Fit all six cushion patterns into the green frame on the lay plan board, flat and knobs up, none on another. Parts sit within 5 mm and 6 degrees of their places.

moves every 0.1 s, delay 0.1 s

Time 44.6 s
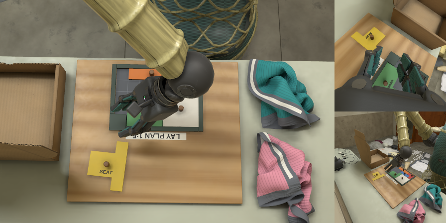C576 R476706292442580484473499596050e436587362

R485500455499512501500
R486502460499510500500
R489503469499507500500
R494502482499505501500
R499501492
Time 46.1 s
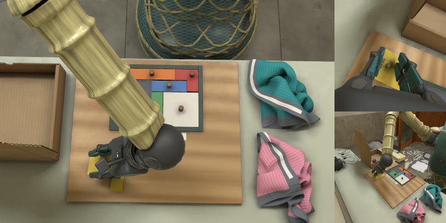C576 R463716272439579494490500600036e437598351

R501500501500500500464
hold
hold
hold
hold
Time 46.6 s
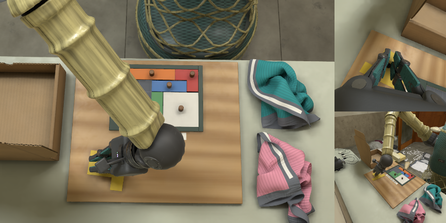C576 R463716272439579494490500600012e437598351

hold
R500483501500497500500
R501469502500494500500
R503470506500489500500
R504484508500484500500
R503494508500481500500e482494517
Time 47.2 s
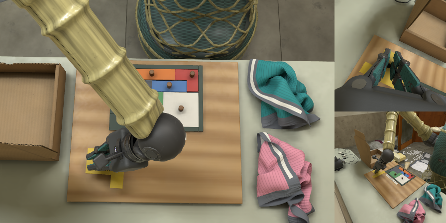C576 R464706274440579486478500598012e433592359

R503497509500481500500
R504499509500481500500
R505500509500481500500
R505500509500480500500
R504500509500480500500
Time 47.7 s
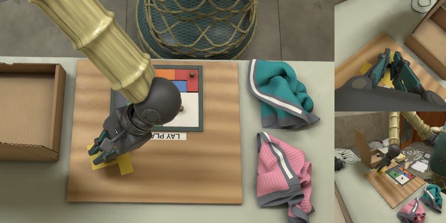C576 R466705278449579466445500584012e424590367

R504500509500481500500
R504500509500481499500
R504499509500481499500
R504500510500481500500
R504500510500481500500
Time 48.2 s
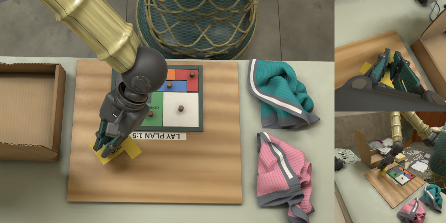C576 R468705283464579450419501559012e411591377

R504500509500480500500
R504499509500480500500
R504500510500481500500
R505500509500481500500
R505499509500481500500
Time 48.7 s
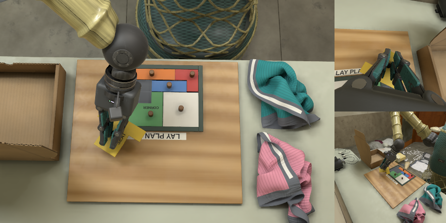C576 R470705288484579441403500526012e398596387

R504500510500481500500
R504500510500481500500
R504500510500481499500
R504499509500481499500
R504500510500480500500
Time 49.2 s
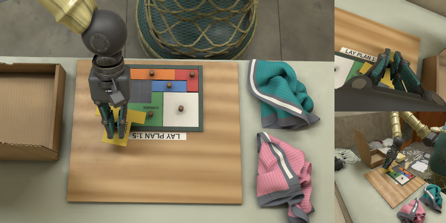C576 R472705293506579439400501491012e386602398

R505500510500480500500
R505500510500481500500
R505500510501481500500e490505514
R505500510501481500500
R504500510500481500500
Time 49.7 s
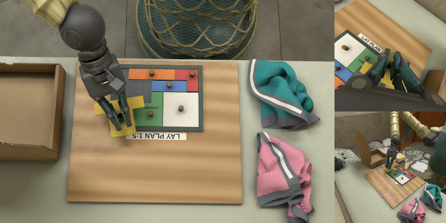C576 R474705299528579445410501456012e380605405

R504500510500480500500
R504500510500480500500
R504500510500480500500
R504500511500480500500
R504500511500480500500
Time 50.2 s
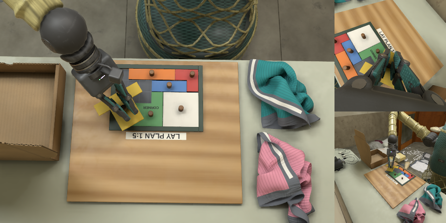C576 R476705304545579459431501427012e369623409

R504500510500480500500
R504500510500481500500
R504500511500481500500
R503499511500480500500
R503500510500480500500
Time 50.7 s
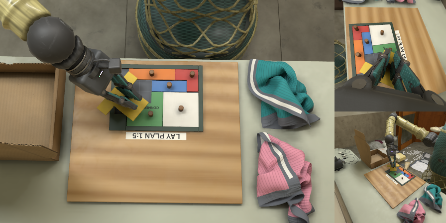C576 R478705309556579475458501409012e363636408

R504500510500481500500
R504500510500481500500
R504500511500480501500
R504501511500480501500
R504505510501481500500
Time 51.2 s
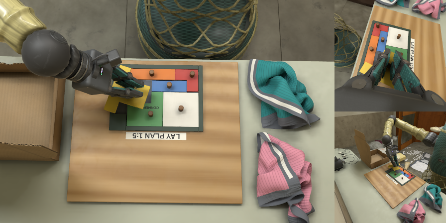C576 R480705315561579499497501400012e363640402

R503510509501483500500
R502517506500489500500
R501519503500494500500
R501513502
hold
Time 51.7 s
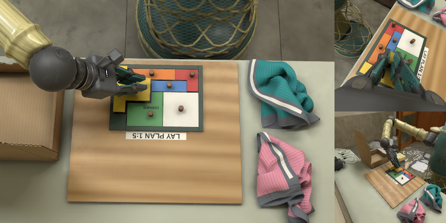C576 R481712319560579513519502402012e365642397

hold
hold
hold
R501502500499500500500
R501504500
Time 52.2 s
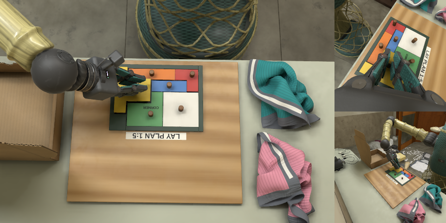C576 R481713319560579513519501402012e365642397

R501505500
R501505500
R501504500
R500502500
R500501500
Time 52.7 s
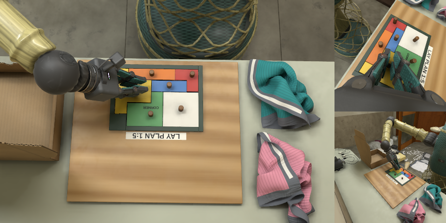C576 R481716319560579513519501402012e365643396

hold
hold
R501500500500499500516
hold
hold
hold
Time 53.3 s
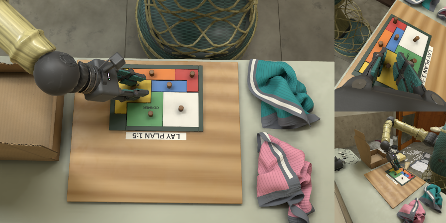C576 R482716319560579513520501402028e365643396

R500495501500501500503
R497482503500502500500
R493469507500504500519
R486462512500509500500
R479463517500513500500
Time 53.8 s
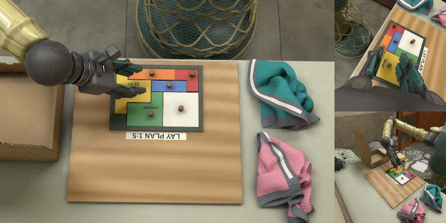C576 R478705321561579508512501401050e361644405

R473466521500515500500
R472470523500516500500
R473475522500516500500
R476481520501515500500
R480487515501512500500
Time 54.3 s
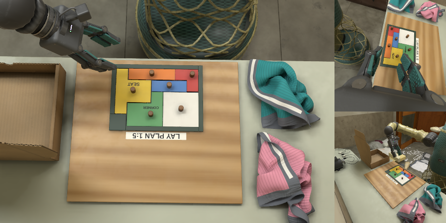C576 R464689333561579490483500401050e352668429

R487492510500508500500
R494495505
R499498502501501501500
hold
hold
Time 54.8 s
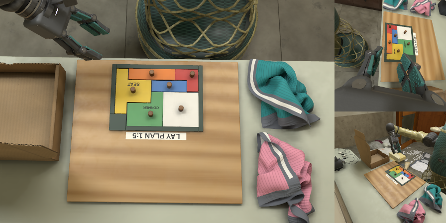C576 R460687336560579486476501403050e351677432

hold
hold
R502500500
hold
hold
hold
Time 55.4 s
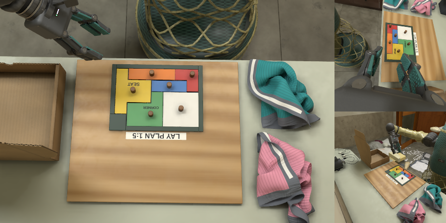C576 R460687336560579486476501403050e351676432

hold
hold
hold
hold
hold
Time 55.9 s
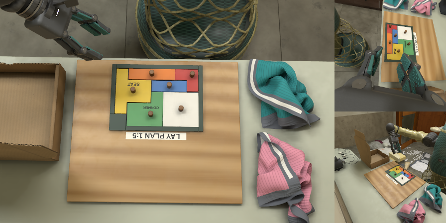C576 R460687336560579486476501403050e351676432

hold
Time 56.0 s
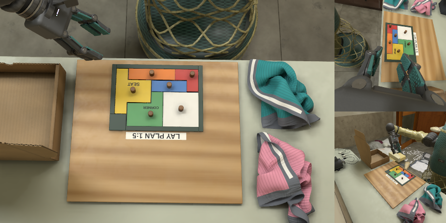C576 R460687336560579486476501403050e351676432

hold
hold
hold
hold
hold
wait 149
done
